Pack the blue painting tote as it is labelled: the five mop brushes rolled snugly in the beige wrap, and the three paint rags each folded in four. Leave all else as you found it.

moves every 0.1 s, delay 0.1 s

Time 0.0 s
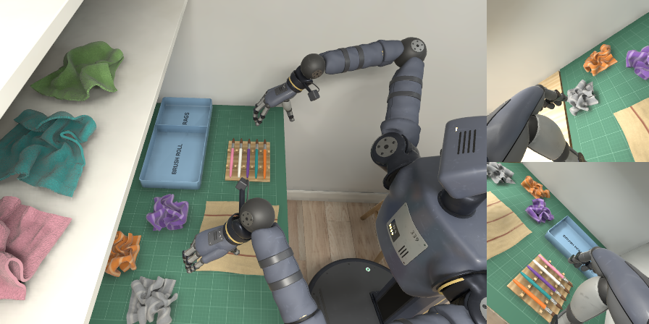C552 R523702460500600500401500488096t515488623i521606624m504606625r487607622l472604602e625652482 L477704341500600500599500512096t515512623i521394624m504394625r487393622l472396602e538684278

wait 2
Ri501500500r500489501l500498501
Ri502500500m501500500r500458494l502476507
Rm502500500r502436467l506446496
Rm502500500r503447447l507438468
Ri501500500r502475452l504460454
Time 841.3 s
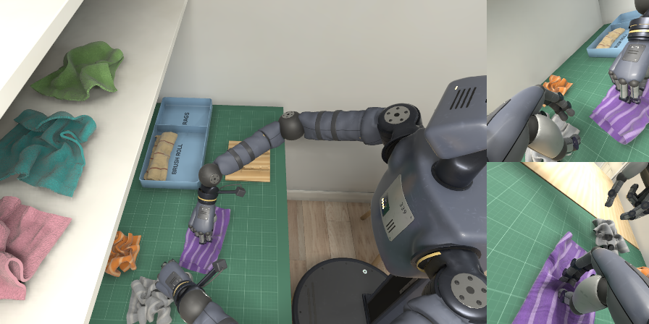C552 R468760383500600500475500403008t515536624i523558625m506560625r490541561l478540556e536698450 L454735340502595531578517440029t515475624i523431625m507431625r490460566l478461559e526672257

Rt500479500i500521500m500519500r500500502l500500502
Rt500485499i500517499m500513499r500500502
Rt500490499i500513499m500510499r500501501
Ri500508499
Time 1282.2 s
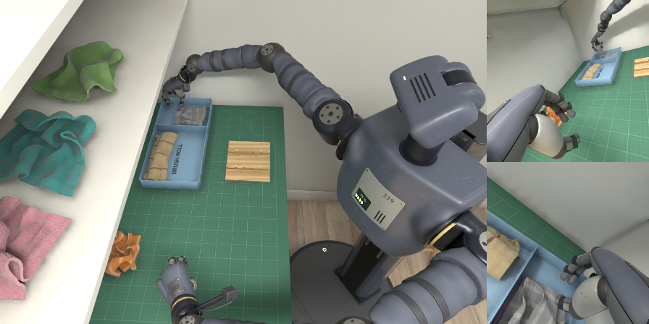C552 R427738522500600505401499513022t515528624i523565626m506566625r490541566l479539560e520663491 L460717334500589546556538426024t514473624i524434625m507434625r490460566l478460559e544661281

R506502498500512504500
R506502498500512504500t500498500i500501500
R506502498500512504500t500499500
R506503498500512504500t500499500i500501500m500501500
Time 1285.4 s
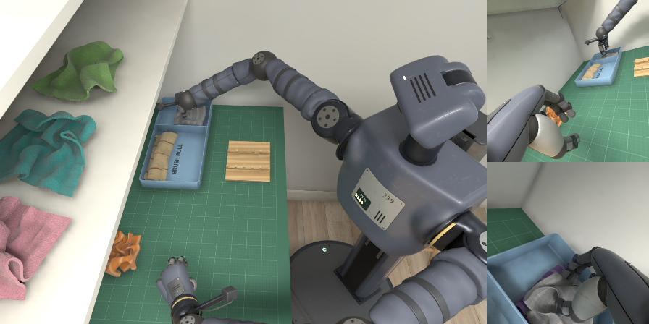C552 R432750522494598517470482594033t514523624i523571626m507571626r490541566l479539560e514668488 L460717334500589546556538426024t514473624i524434625m507434625r490460566l478460559e544661281

R500505503501503500500
R501505502501502500500
R501504502501501500500
R501503503502501500500
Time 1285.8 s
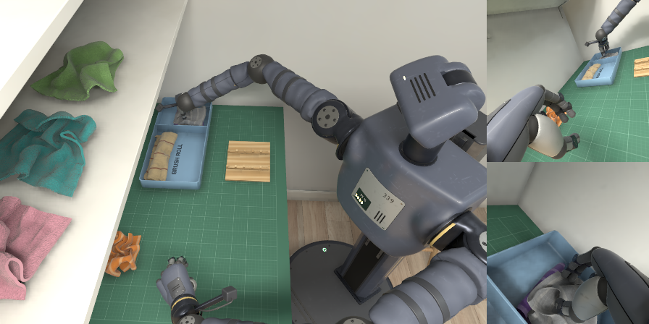C552 R432753523495598518473482595033t514522624i523571626m507571626r490541566l479539560e512670486 L459717334500589546556538426024t514473624i524434625m507434625r490460566l478460559e544661281

R501502504502500501500
R501501504502499501500
R502500504
R502499504502499500500
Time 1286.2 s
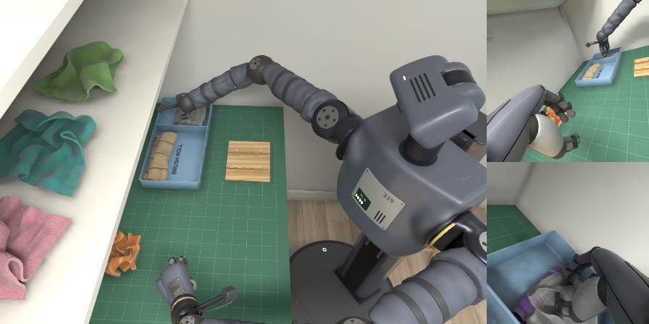C552 R433753525494598520473479594033t514522624i523571626m507571626r490541566l479539560e512671486 L460717334500589546556538426024t514473624i524434625m507434625r490460566l478460559e544661281

R502499504502499501500
R501499504502498501500
R500498503503497500500
R500497502504495499500
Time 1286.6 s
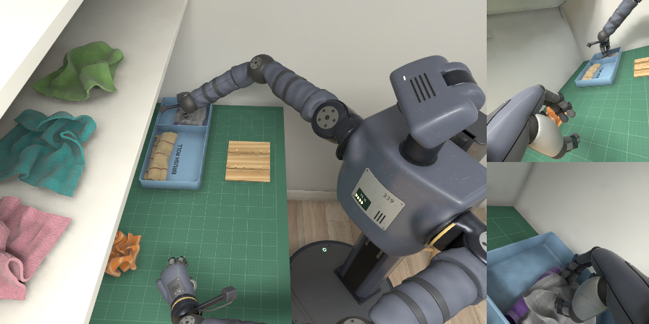C552 R433753527493597523471476593033t514522624i523571626m507571626r490541566l479539560e513670486 L460717334500589546556538426024t514473624i524434625m507434625r490460566l478460559e544661281

R499497502505494498500
R499496502505494498500t501501500
R499497500504494498500
R499496501504494499500
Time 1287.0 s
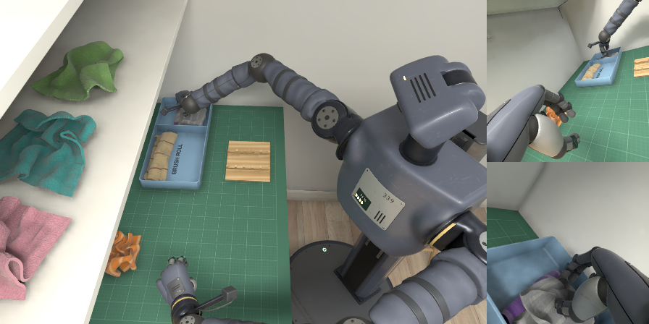C552 R433752528493595529463470588033t515523624i523571626m507571626r490541566l479539560e513669487 L460717334500589546556538426024t514473624i524434625m507434625r490460566l478460559e544661281

R499496501505494499500
R499496501505494498500
R499498501
hold
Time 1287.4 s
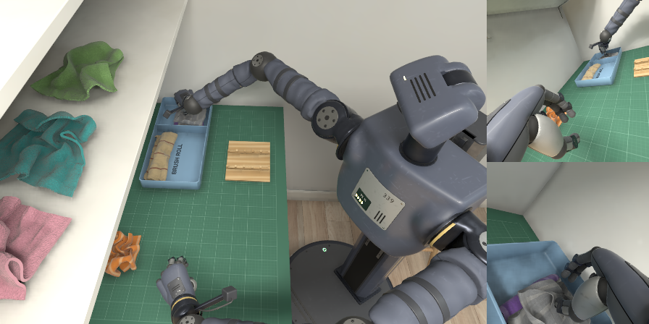C552 R432750529493593535454466582032t515523624i523571626m507571626r490541566l479539560e514668488 L460717334500589546556538426024t514473624i524434625m507434625r490460566l478460559e544661281

hold
hold
R501497499499497500500i500499500m500499500
R501494498498495500500t500501500
R502492499498494500500
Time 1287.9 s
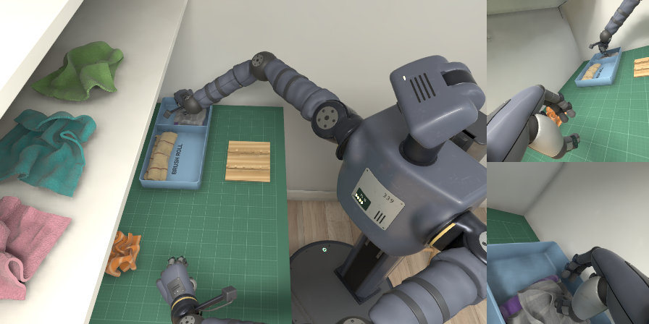C552 R432750529492594534453466581032t515523624i523571626m507571626r490541566l479539560e515668488 L459717334500589546556537426024t514473624i524434625m507434625r490460566l478460559e544661281

R501492498498494500500i500499500m500499500
R502494498498493500500
R502495497498491499500
R502496498498490499500
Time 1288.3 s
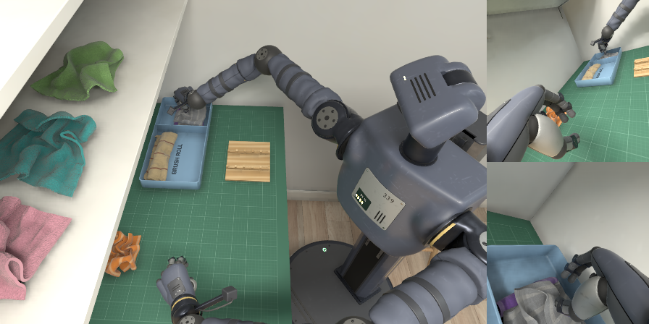C552 R432747528489595531445469578030t515524624i523569626m507569626r490541566l479539560e518663490 L460717334500589546556538426024t514473624i524434625m507434625r490460566l478460559e544661281

R502497498498489499500
R502498497497489499500
R503498497497489498500
R503498498498488498500
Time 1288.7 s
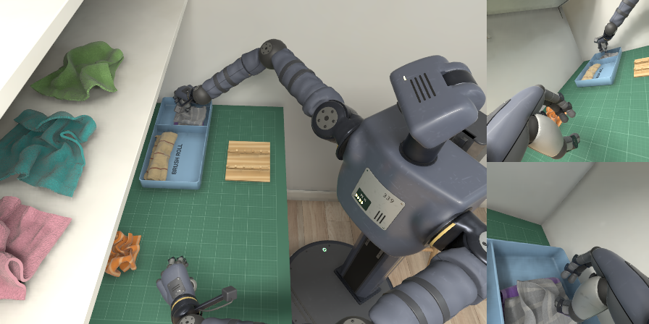C552 R433746526486596525433472569030t515524624i523569626m507569626r490541566l479539560e522659492 L460717334500589546556538426024t514473624i524434625m507434625r490460566l478460559e544661281

R502498497498488499500i500499500m500499500
R502498497497489499500t500501500
R502498497497489499500e508496503
R502498497498489499500
